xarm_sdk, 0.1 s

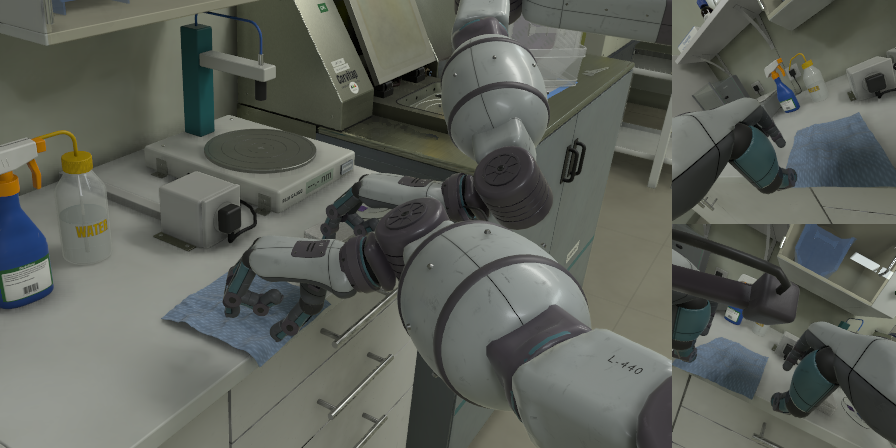R 570 230 72, 47 11 -87, 88 -5 47, 27, tips 21 25 153, 22 91 154, 9 55 93. L 606 410 51, 42 3 -91, -85 -33 -40, 26, tips 21 -26 153, 22 -89 155, 9 -54 91. Camera 166 1067 594, 40 -79 -46, -88 -48 5
right.set_servo_cartesian([570.1, 230.0, 71.9, 151.8, -7.0, 90.4])
right.set_gripper_position(195)
right.move_thumb(21.4, 25.1, 153.1)
right.move_index(21.8, 90.9, 154.3)
right.move_middle(8.5, 54.8, 93.1)
left.set_servo_cartesian([605.6, 409.7, 50.7, -155.9, -6.7, -71.7])
left.set_gripper_position(183)
left.move_thumb(21.4, -25.6, 152.9)
left.move_index(22.0, -89.2, 154.8)
left.move_middle(8.7, -54.2, 91.4)

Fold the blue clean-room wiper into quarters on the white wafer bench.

right.set_servo_cartesian([571.1, 246.4, 59.3, 149.3, -7.2, 90.8])
right.set_gripper_position(193)
right.move_thumb(21.1, 25.1, 153.0)
right.move_index(21.4, 90.9, 154.3)
right.move_middle(8.5, 54.5, 92.7)
left.set_servo_cartesian([599.8, 420.6, 49.5, -151.0, -7.6, -77.9])
left.set_gripper_position(196)
left.move_thumb(21.4, -25.6, 153.9)
left.move_index(21.9, -91.1, 154.5)
left.move_middle(8.6, -54.5, 93.1)
